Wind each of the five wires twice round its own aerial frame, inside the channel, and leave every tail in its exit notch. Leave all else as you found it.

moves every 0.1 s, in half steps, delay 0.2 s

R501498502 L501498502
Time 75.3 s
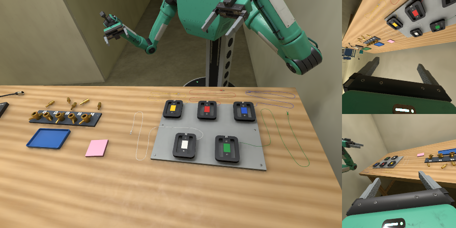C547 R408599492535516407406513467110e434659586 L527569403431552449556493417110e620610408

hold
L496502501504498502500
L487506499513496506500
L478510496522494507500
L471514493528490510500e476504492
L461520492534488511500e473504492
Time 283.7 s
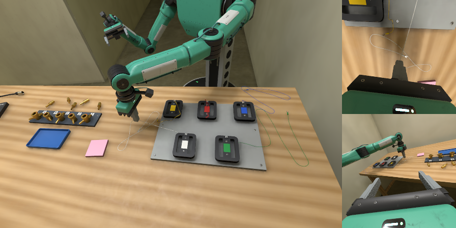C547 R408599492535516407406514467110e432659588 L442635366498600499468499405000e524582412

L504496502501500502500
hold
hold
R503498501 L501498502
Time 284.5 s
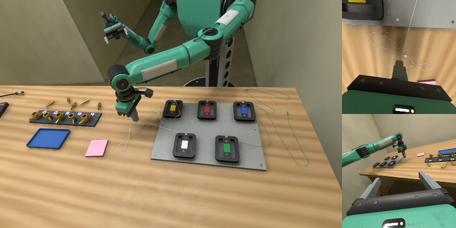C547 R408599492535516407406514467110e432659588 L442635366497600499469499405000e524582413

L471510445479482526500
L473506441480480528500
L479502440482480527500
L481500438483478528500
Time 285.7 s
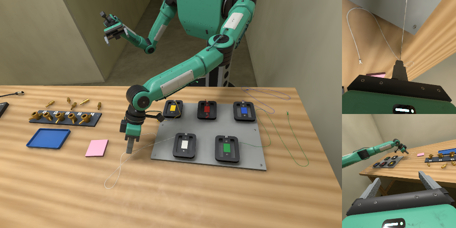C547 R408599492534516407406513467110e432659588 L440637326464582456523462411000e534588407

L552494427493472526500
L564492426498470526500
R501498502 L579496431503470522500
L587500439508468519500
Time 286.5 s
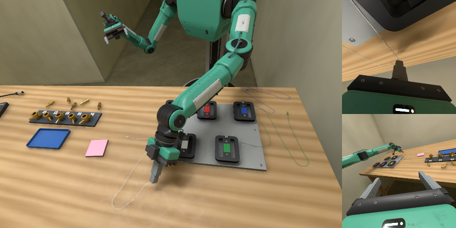C547 R408599492535516407406514467110e432659588 L467636298465571439570476432000e550591400

L562502495523472509500
L559500502523472506500
L556498508525472505500
L554498512525472505500
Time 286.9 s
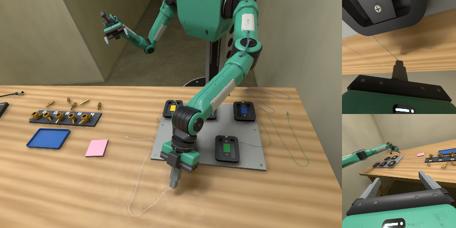C547 R408599492535516407406514467110e432659588 L482637295472578445584492446000e556590398

L546500515521476503500
L533500514517482501500
L520500508
L508498504503496501500
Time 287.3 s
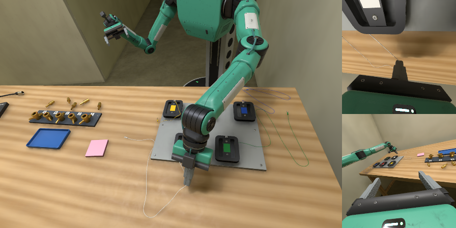C547 R408599492535516407406513467110e432659588 L493637297479586454593504463000e560588397

hold
hold
L504498502
hold
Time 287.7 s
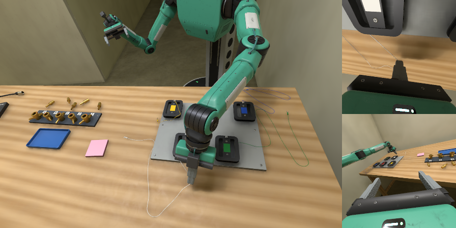C547 R408599492535516407406513467110e432659588 L495638298480588457595506468000e561587397

L504498499
L507496496497500499500
L507496493496500501500
L502498503500500500500
L503500505500500500500
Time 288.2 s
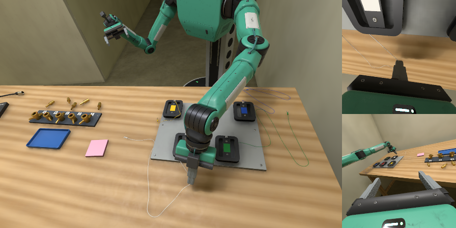C547 R408599492534516407406514467110e432659589 L495637298480588457594506468000e561587397

hold
hold
L503496501
hold
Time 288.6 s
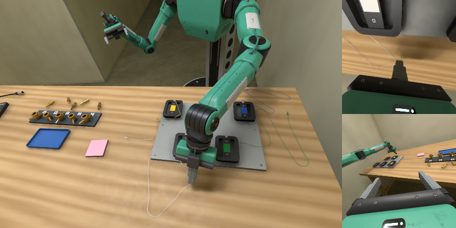C547 R408599492535516408406513467110e432659588 L495638298480588457594506468000e562588397

hold
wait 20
L519498504504486499500
L536500507511474502500
L543500514517472501500
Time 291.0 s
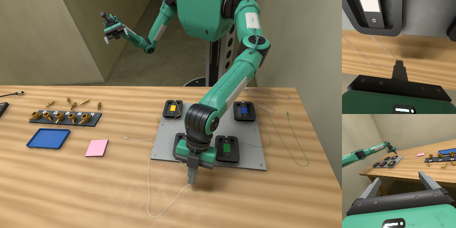C547 R408599492534516407406513467110e432659589 L495638298480588457594506467000e561588397

L543500522522472500500
L541500525523472499500
R503498501 L538500528523474499500
L537500530522474497500
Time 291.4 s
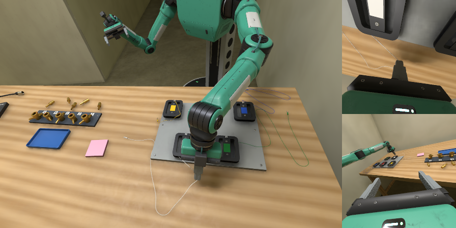C547 R408599492534516407406514467110e432659589 L501638302486593465599510487000e564587396

L534500533521472496500
L531500535521472496500
L527502537523472494500
L524502537522472493500
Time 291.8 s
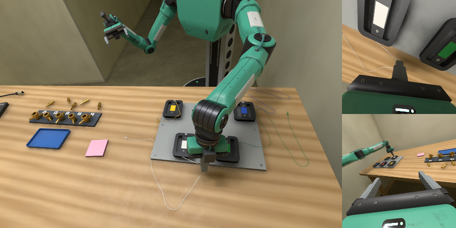C547 R408599492535516407406514467110e432659589 L507638309492598480599510508000e565586396

L521500534519470492500
L517500532513470494500
L514500532511468495500
L511500531508466497500
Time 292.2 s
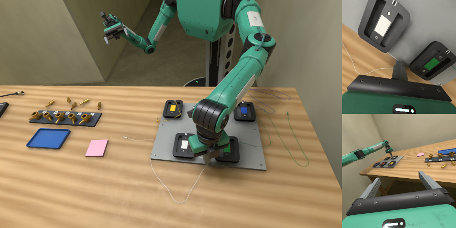C547 R408599492535516407406514467110e432659589 L510639316498600494595504530000e565585396

L508500531502464499500
R503498501 L504500531501464497500
L503498529502466499500
L501498526502472499500
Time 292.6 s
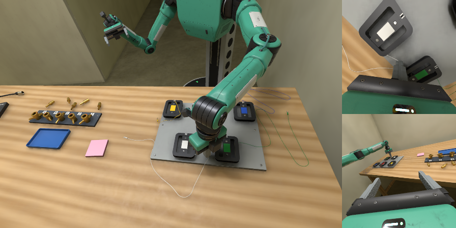C547 R408599492535516407406514467110e432659589 L511639322499600498584501554000e571587395

L501500519502478499500
L503500512502486499500
L506498508
hold
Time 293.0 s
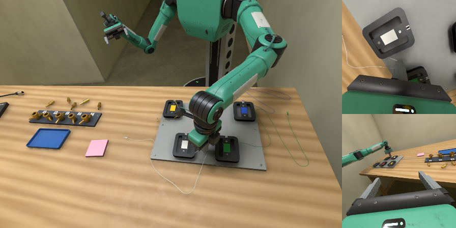C547 R408599492535516407406514467110e432659589 L509639327500600498571501570000e574587395

hold
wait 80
L506502506501514497500
L506504506501528497500
L506506506501532497500
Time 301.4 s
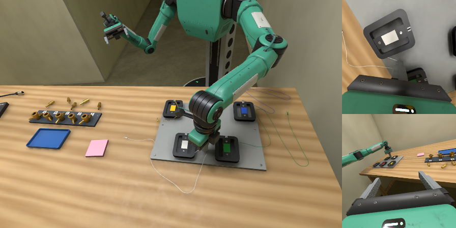C547 R408599492535516407406514467110e432659589 L509639327499600498569502572000e575587395

L505506504501532497500
L507506503502534496500
L507506503503532498500
L507506503502526499500
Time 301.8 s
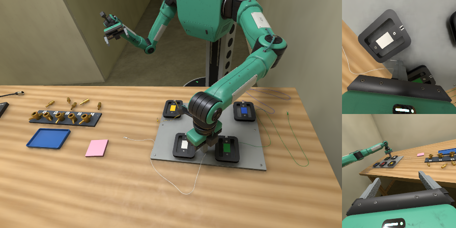C547 R408599492535516407406514467110e432659589 L509641327499600498583502555000e574588395

L507506503501522497500
L507510503
L505514504
hold
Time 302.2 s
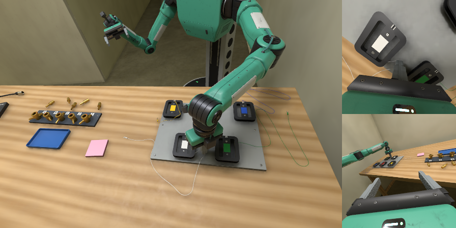C547 R408599492535516407406514467110e432659589 L508642326499600498593501537000e573588395

R501498502
hold
hold
L501498502500500500500
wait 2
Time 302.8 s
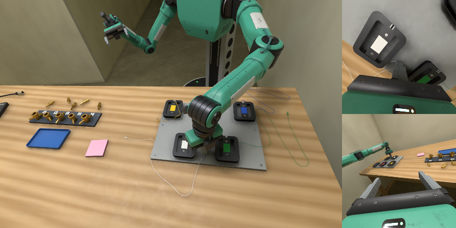C547 R408599492535516407406514467110e432659589 L508643326499600498593501536000e572589395

hold
hold
L501498502500500500500
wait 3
L501498504500500500510
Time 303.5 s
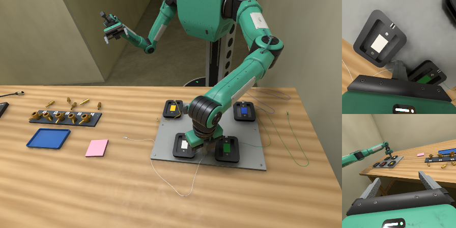C547 R408599492534516407406513467110e432659589 L508643326499600498593502537000e572589395

L501498504500500500509
hold
hold
L501498502500496500500
L505502504502468499500
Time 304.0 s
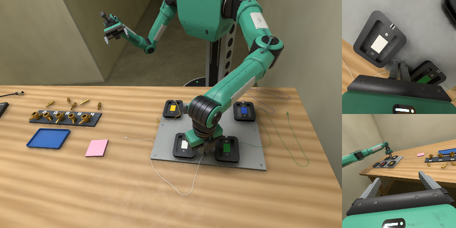C547 R408599492535516407406513467110e432659589 L508643326499600498593501537008e572589395

L506506506502434499500
L504506507500420500500
L500508507500418500500
L496508505501418502500
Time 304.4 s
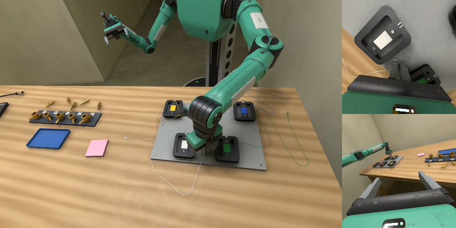C547 R408599492535516407406513467110e432659588 L509643326500600499581501559007e572589395

L494508506501416502500
L495506503501418502500
L495508503498422501500
L498508511498450501500
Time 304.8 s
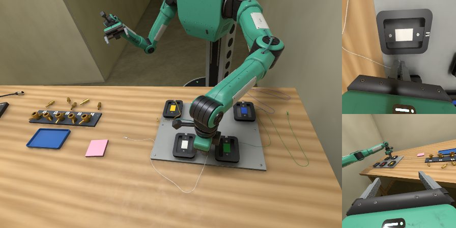C547 R408599492535516407406513467110e432659588 L510643326501600499531501595008e572589395

L500510522499480503497
L502510532501494502500
L506510537502496499506
L509510539502496499500
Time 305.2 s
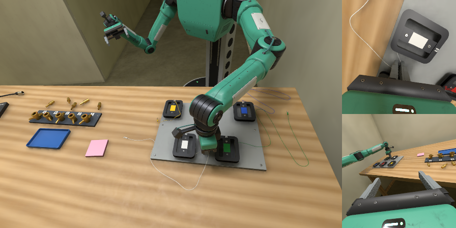C547 R408599492534516407406514467110e432659588 L510643327500600498493502600002e575590395

L513510542502496499500
R502498503 L515510540502496499500
L516510538503496498500
L516512538503496498500
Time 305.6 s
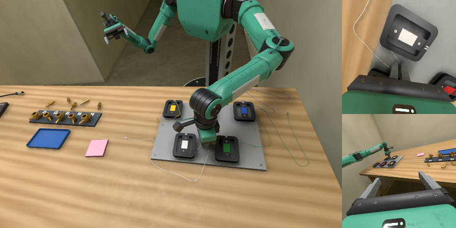C547 R408599492535516407406513467110e432659589 L511643334500600498490502599006e582591395

L514512539502496499500
L515512540502496499500
L517512539503496498500
L517512539503496498500
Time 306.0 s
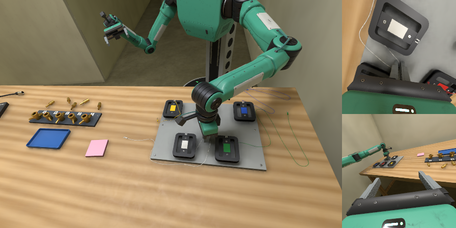C547 R408599492535516407406514467110e432659589 L512643341500600497486502599005e589591395

L515512540503496498500
L516512542503496498500
L515512540
L515512533503498498500
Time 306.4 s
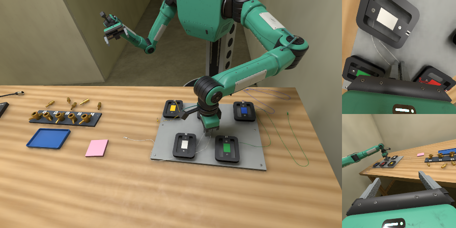C547 R408599492535516407406514467110e432659589 L514643347499600498482502598006e594592396

L513512527503498498520
L510510515
L508510504
R500498500 L505508497
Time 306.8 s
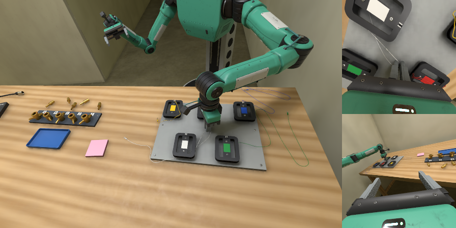C547 R408599492535516407406514467110e432659589 L516643352499600497479502598013e599592397

L506506494
L506504494
L504504492499500498495
L497500488
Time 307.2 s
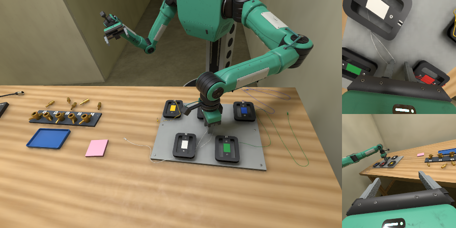C547 R408599492535516407406513467110e432659589 L516643352500600499480501598028e598592397

L490494485
L491480489
L496464498
L501458502
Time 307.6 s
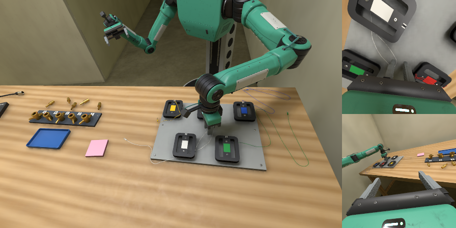C547 R408599492535516407406514467110e432659588 L516643350501600500480500598023e596592396

L502462503
L501476502
hold
hold
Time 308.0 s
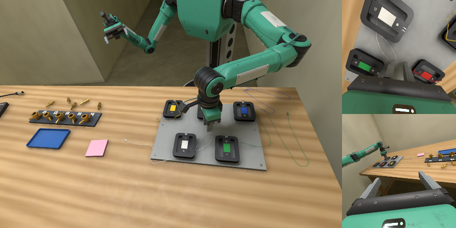C547 R408599492534516407406513467110e432659589 L515635349500600499480501598023e595590396

hold
hold
L499498503
hold
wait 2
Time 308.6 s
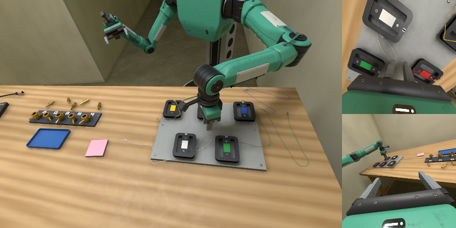C547 R408599492535516407406513467110e432659589 L515634349501600499480501598023e595589396

L502496499500544500500
L499494496500588500500
L498490494500602500500
L496488493499602498500e486488497
L496488493499602498500e486484497
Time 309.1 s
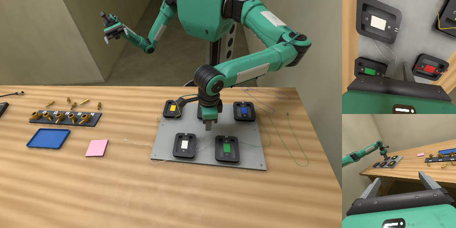C547 R408599492535516407406513467110e432659589 L515634348500600499512501599023e594589396

L494486494500604500500e483490497
L492490496500602500500
L491492497499600498500
L492494498499602498500
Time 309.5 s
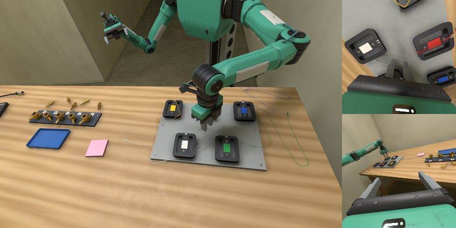C547 R408599492535516407406513467110e432659588 L514632346500600499579500561023e592586395

L490496499500602500500
L489498502500602500500
L491498504499602498500
L493498504499602498500
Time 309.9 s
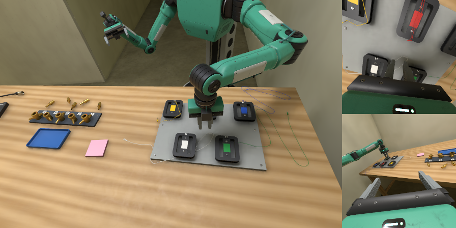C547 R408599492535516407406513467110e432659589 L512631345500600499599500488023e590586395

L493498504501602497500
L493498507502602499500
L494498509500602500500
L497496507500602500500
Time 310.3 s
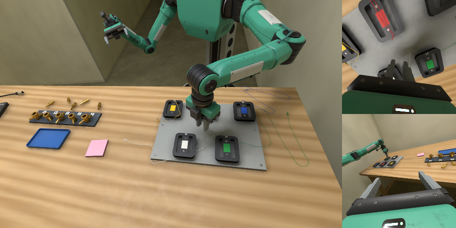C547 R408599492535516407406513467110e432659589 L510631346501600499562499421023e588586395

L500496507500602500500
L499498510500602500500e496492498
L501500509501602497500
L504498507499602498500
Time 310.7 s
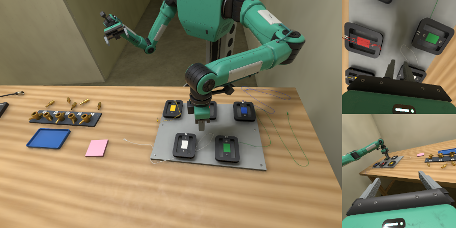C547 R408599492535516407406513467110e432659589 L509631347500600499488499401023e588585395

L504498507500602500500
L506498506502602499500
L508498504502602499500
L509498503502602499500
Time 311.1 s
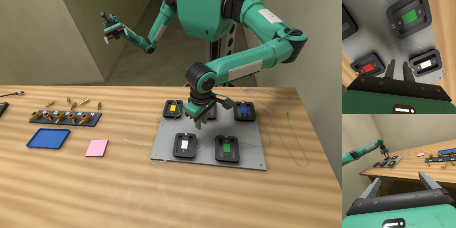C547 R408599492535516407406513467110e432659588 L509631348500600498421499438023e589584395

L508498502499600498500
L506500501499584498500
L506498501500562500500
L504498499500540500500
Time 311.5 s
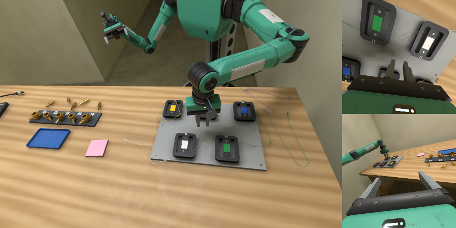C547 R408599492535516407406513467110e432659588 L511631349500600499401500511023e591584395

L503498501500526500500
L501498502500514500500
L501498502500506500500
hold
